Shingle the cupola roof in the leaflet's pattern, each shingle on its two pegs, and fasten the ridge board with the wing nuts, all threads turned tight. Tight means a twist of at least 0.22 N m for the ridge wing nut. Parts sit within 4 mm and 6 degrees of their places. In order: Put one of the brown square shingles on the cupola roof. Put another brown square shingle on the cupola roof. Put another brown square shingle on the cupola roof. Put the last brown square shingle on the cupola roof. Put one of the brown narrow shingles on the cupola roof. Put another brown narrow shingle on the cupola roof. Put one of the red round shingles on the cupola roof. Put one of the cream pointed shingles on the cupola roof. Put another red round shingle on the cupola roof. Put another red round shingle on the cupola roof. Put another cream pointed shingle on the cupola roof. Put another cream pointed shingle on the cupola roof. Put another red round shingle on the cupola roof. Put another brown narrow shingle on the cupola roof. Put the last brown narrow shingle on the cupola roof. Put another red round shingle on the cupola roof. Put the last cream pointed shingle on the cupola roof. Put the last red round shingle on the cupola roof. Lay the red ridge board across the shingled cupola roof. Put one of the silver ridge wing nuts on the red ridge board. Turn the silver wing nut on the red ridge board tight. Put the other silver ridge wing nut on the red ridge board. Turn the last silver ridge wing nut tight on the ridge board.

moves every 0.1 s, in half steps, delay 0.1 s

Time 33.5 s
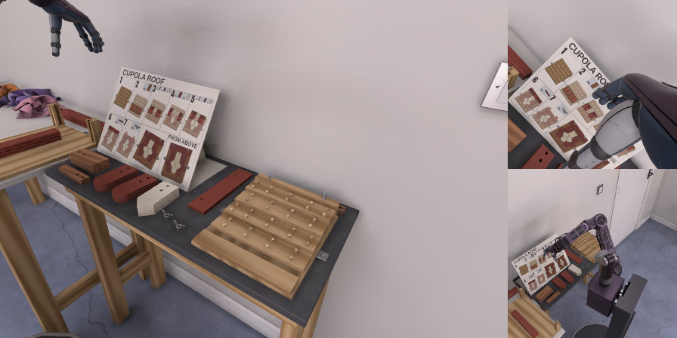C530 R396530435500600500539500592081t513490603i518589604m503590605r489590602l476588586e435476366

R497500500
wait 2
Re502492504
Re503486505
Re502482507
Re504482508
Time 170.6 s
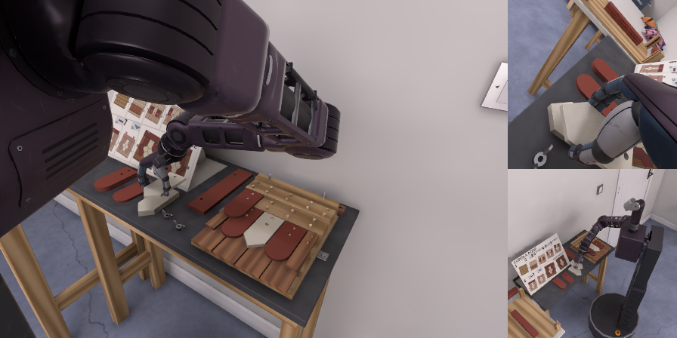C530 R449600396500600500413500548051t512507604i520570606m506570605r492534548l482534543e529542357

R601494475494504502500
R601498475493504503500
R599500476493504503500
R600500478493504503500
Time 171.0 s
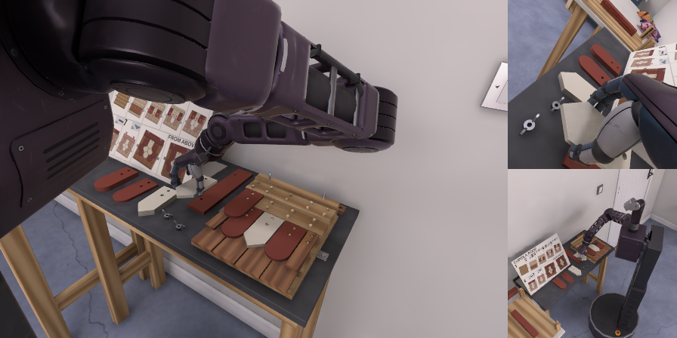C530 R470598390498600496414500551051t512507604i520570605m506570605r492535547l482535543e543533346

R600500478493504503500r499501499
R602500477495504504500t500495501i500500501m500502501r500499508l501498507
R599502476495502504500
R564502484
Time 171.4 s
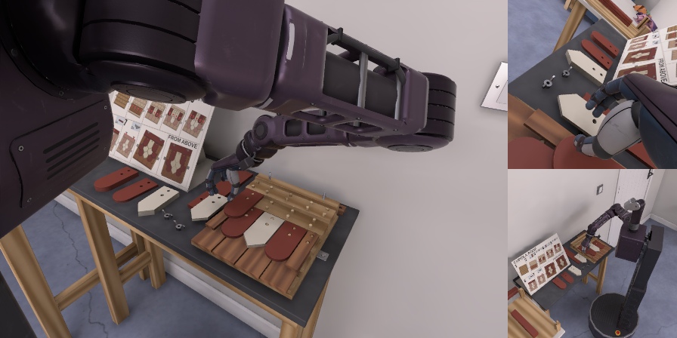C530 R492598386494599492415500553035t513518604i520566605m506564605r491535549l482534544e552526332

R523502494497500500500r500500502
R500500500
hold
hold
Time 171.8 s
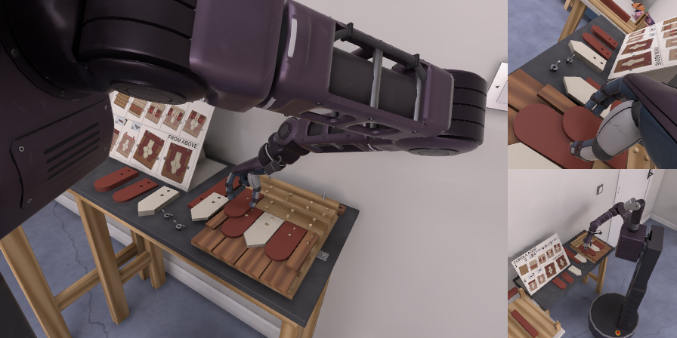C530 R500598384493599490416500554043t512511605i520567606m506567606r492534555l482533550e554524327

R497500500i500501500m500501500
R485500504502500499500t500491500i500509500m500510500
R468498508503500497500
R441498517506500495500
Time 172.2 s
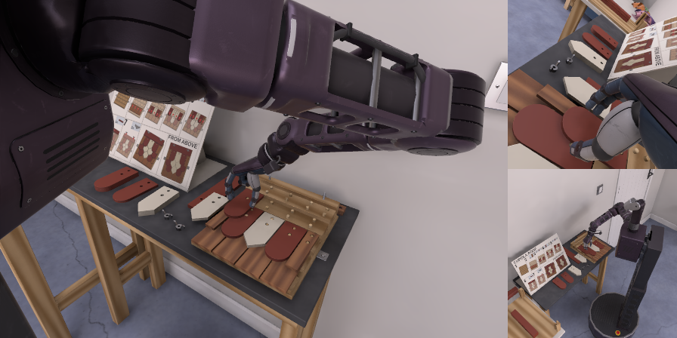C530 R499598384494599490416500554047t512510605i520569606m506569606r492534555l482533550e554525328

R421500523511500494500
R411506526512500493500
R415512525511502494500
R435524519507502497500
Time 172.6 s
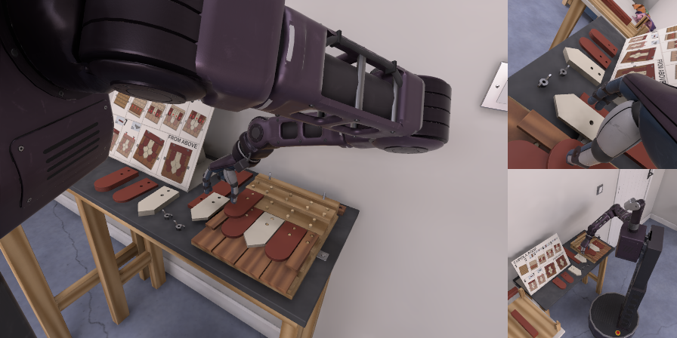C530 R485599388498600496415500553061t512503605i520576606m506576606r492534555l482533550e550529336

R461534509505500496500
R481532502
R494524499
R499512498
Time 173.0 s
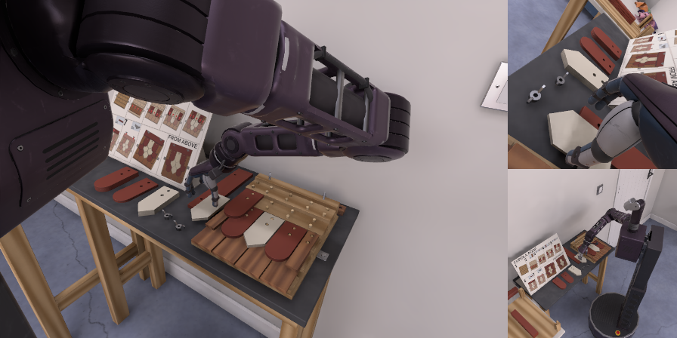C530 R476605391501600500416501554061t512502605i520576606m506577606r492534555l482533550e544536342

hold
hold
R497514500
R497528500
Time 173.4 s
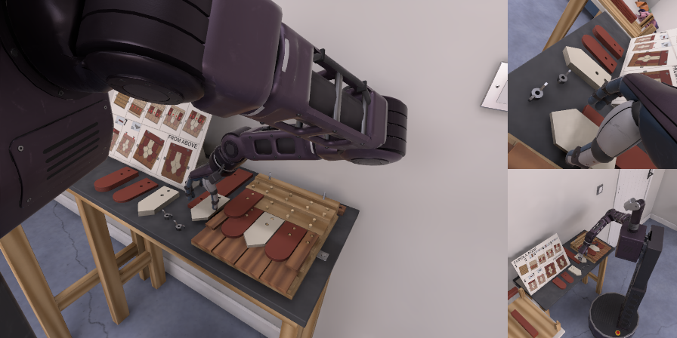C530 R476606391500600500416500554061t512502605i520576606m506577606r492534555l482533550e544536342

R497530500502500499500
R497524500
R497516500
R499512498
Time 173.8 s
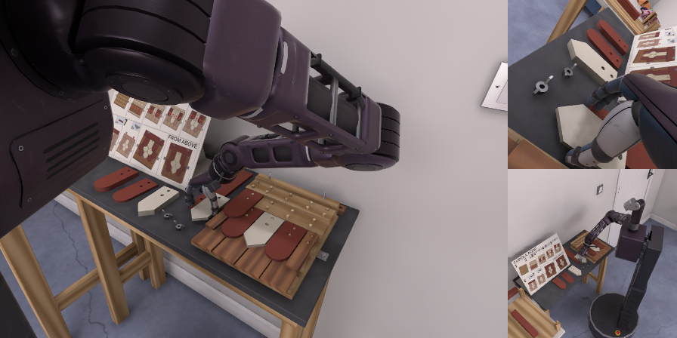C530 R476612391501600500416500554061t512502605i520576606m506577606r492534555l482533550e542539342

R499508498
R497506500
hold
hold
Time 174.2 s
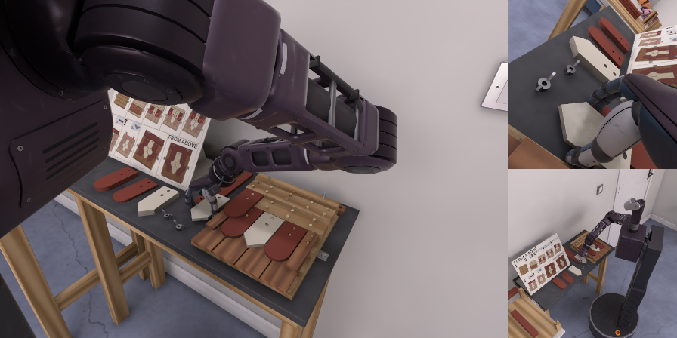C530 R476613391501600501416500554061t512502605i520576606m506576605r492534555l482533550e542540342

hold
Rt500509499i500492499m500495500
hold
Rt500503500i500496500
Rt500498500i500501500m500495500
Rm500495500
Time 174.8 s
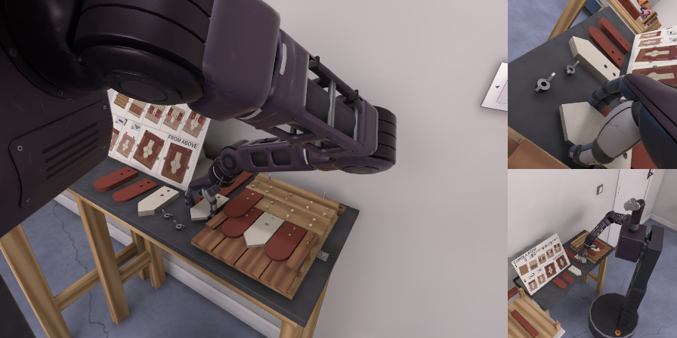C530 R476613392500600501416500554053t512507604i520572605m506574605r492534555l482533550e542540342

hold
Rt501501500i500499500m500498500
Rt501506500i500497500
Rt501511500i500495500m500496500r500500498l500500498
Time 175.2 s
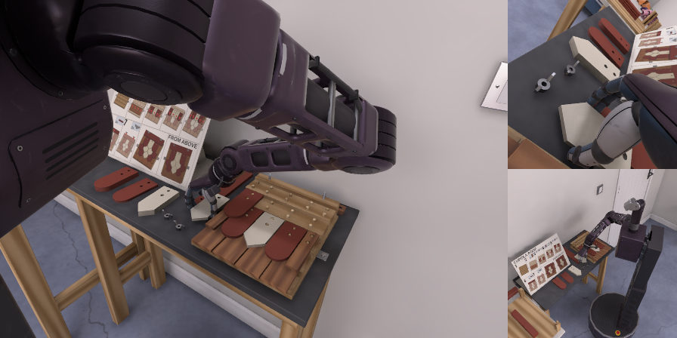C530 R476613392500600501416500554054t512505604i520572605m506572605r492534555l482533550e542540342

Rt501513500i500494500m500494500
Ri499493500r500500497
Rt500512499i499492500m499492499l501500498
Rr500500498
Rr500500498l501500498
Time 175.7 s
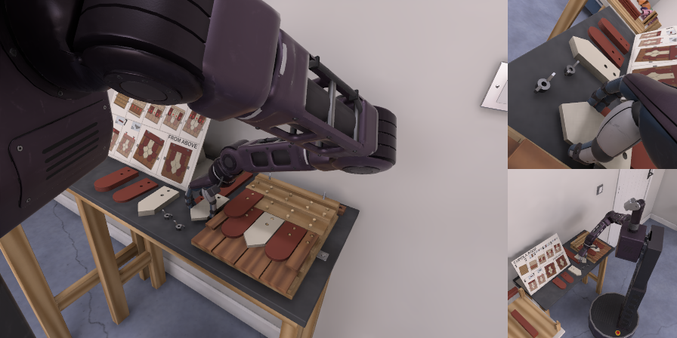C530 R476613392500600501416500554051t513508605i520571605m506571605r492534552l482533548e542540342

R502496499r500500498l500500498
R502484499
R500464500m500494500r500500498l500500498
R499440498
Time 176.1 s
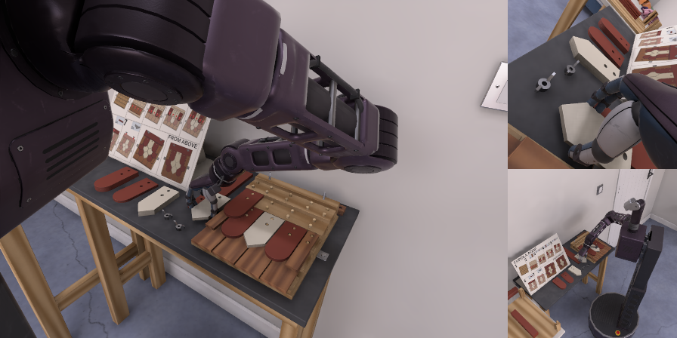C530 R476612391501600501416500554051t512507605i520570605m505570605r492534550l483533545e542540342

R513432494498500501500
R538440487497500503500r499501499l500501499e534446478
R569460480494500505500
R594480473489500506500
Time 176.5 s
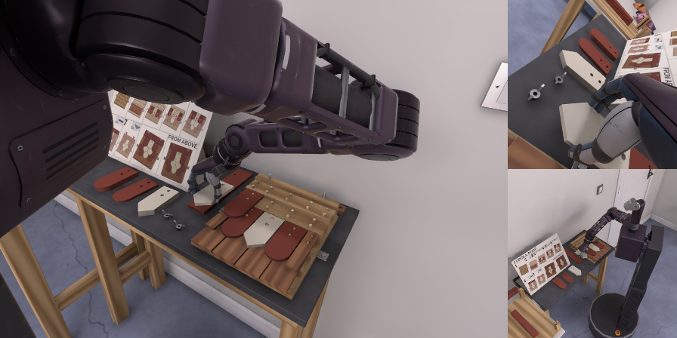C530 R480600390500600500416500554051t512507605i520570605m505570605r492534549l482533544e547532339

R607496470488500507500
R608502469489500509500r500501499l500501499
R592508474492500506500
R566516480494500502500
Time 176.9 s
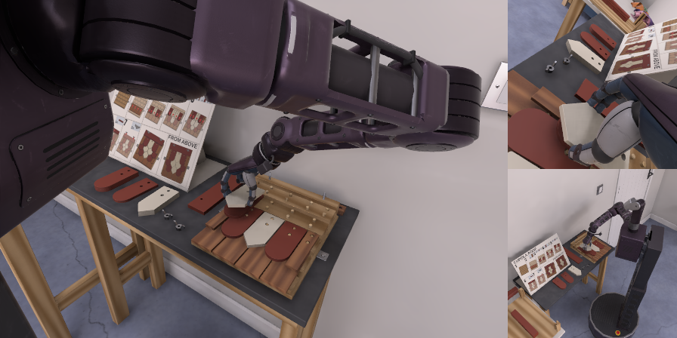C530 R501598384495600493416500554051t512507605i520570605m505570605r491535548l482534543e554523327

R537516488496500501500
R515508496
hold
R497500500
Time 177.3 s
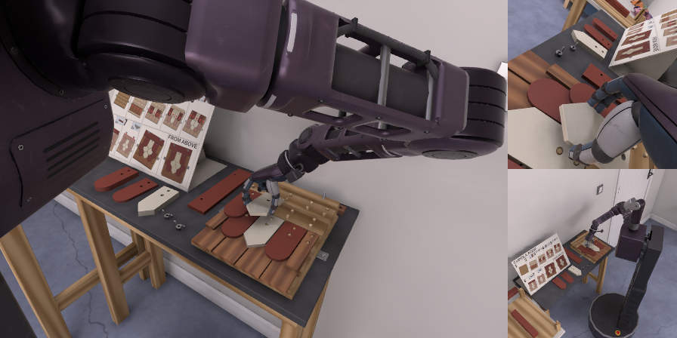C530 R511601381493599490416500554051t512507605i520570605m505570605r491535547l482535543e555523323

hold
hold
R494502499506500495500
R493504498514500491500
R493504498512500493500
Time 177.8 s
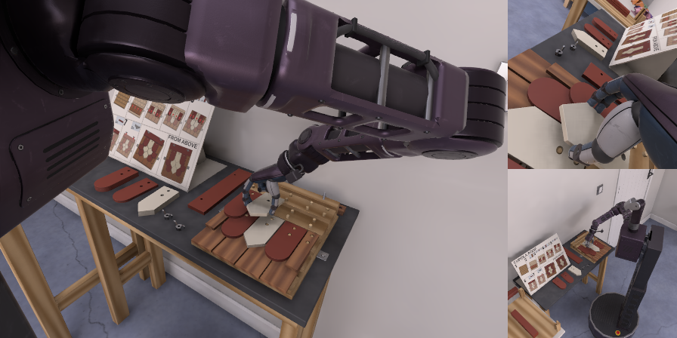C530 R511601381494599491416500554051t512507605i520570605m505570605r491535547l482535543e555523323

R496506498
R499510498
R499512498
R497512500
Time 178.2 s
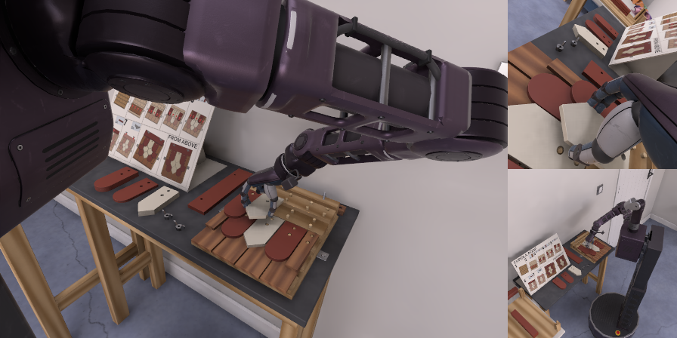C530 R510603381497600496416500554051t512507605i520570605m505570605r491535547l482535543e555523322

R497510500
R497506500
hold
R497502500
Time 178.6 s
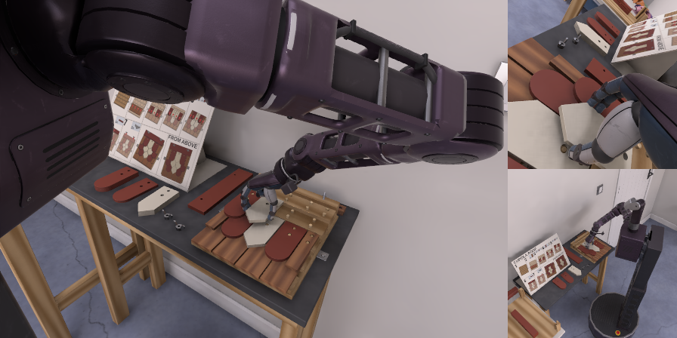C530 R510605381497600496416500554051t512507605i520570605m505570605r491535547l482535543e555524322

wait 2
Rt500510499i500495499m500496499r500501500
Rt500503500i500498500m500498500r500501500
R499500498500500500500t500499500i500501500m500501500r500499500
Rt500497500i500504500m500503500r500499500
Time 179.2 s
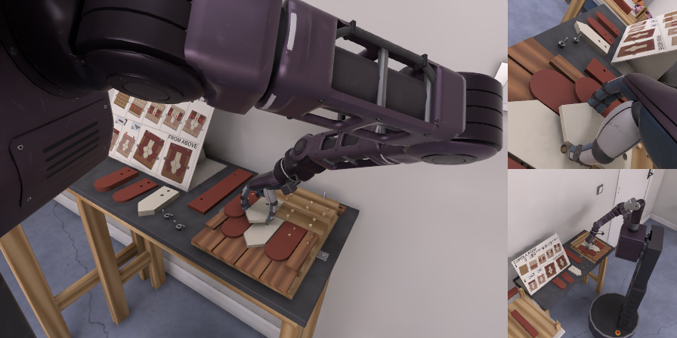C530 R510605381497600497416500554051t512506604i520570605m505570605r492536547l482535543e555524323

Rt500496500i500505500m500505500
hold
Rm500504500
hold
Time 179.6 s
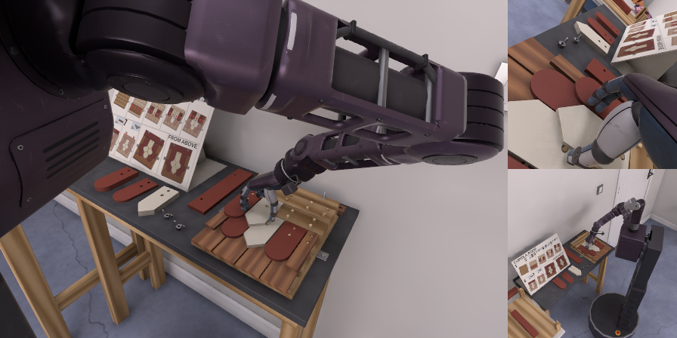C530 R510605381497600497416499554059t512502604i520575605m505574605r492535547l482535543e555524322

Rm500503500
R498500501m500502501
R498498501
R497490500
R496482501
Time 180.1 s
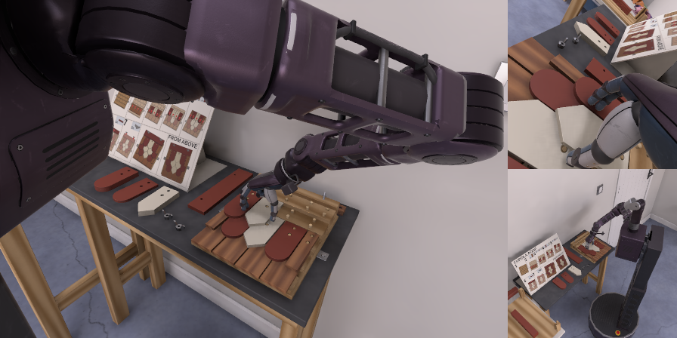C530 R510605381497600497416499554062t512502604i520575605m505577606r492535547l482535543e555524322

R485474504i500501500r500500502l500499501
R471472505t501500500r500499503l500498504
R445482511m500499499l500499504
R420492519500498500500r500499505
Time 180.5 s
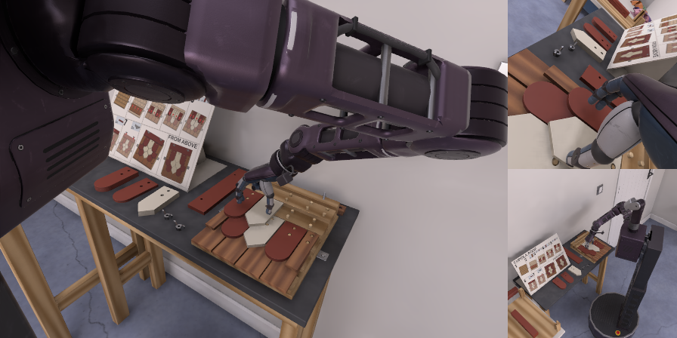C530 R506600382497600497416500554063t512502604i520576605m505577606r492534550l482533545e555523322

R402498522502498499500l500501503e479518560
R396500525502496499500
R395498523502496499500r500500502l500500501
R394498522502496499500l500500501
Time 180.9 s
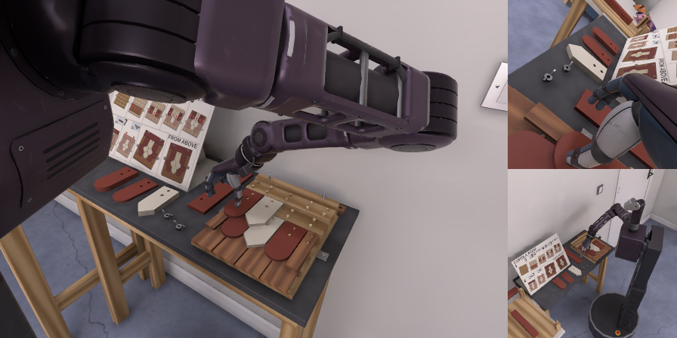C530 R487600387498600497415500552062t513502604i520576605m505576605r492534554l481534548e551526334

R394500522503496497500
R394500524r500500501l501499502
R394504524503498500500l501499501
R396508525503498500500
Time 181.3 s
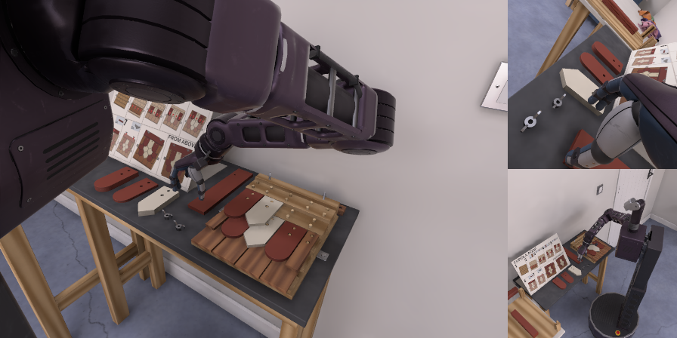C530 R465600392499600498414500550062t513502604i520576605m505576605r492533555l482533550e541535347

R398522523503496500500
R405532520502498499500
R429532514
R452524508502500499500
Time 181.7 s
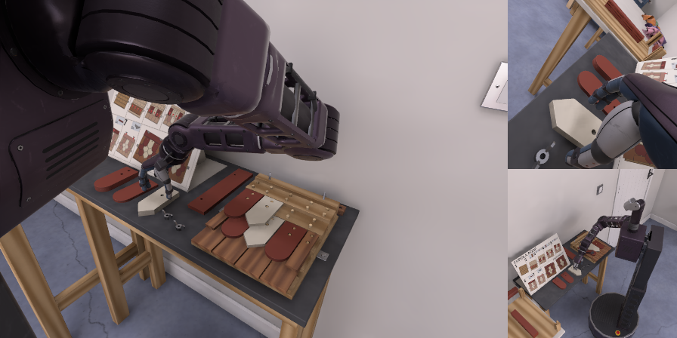C530 R445605397500600499413500549062t513502604i520576605m505576605r492533555l482533550e526544358

R477512503
hold
hold
hold
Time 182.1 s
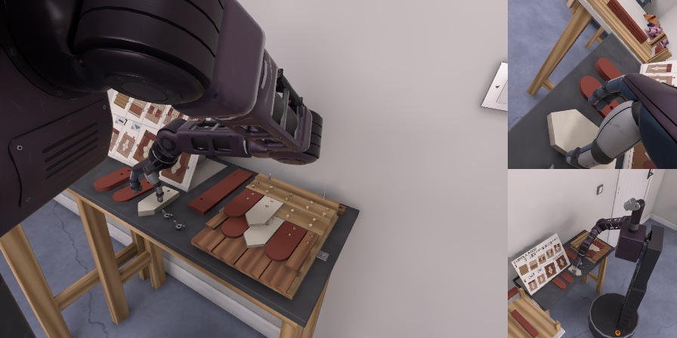C530 R441607398500600500413500549062t513502604i520576605m505576605r492533555l482533550e521548360

R497500500
R497502500t500501500
R497514500
R499526498
R499528498
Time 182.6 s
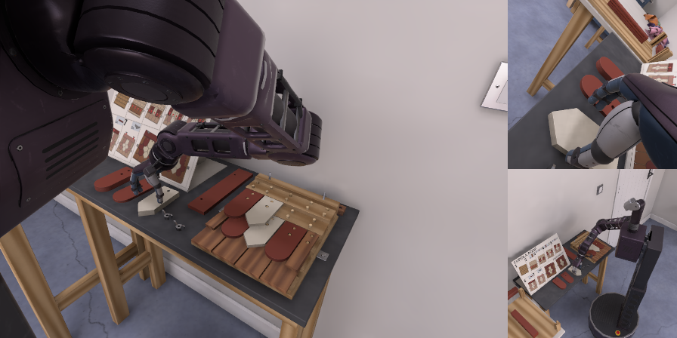C530 R441609398500600500413500549062t513502604i520576605m505576605r492533555l482533550e520548360

R497524497
R496518498e496502501
R497512500
R498506501
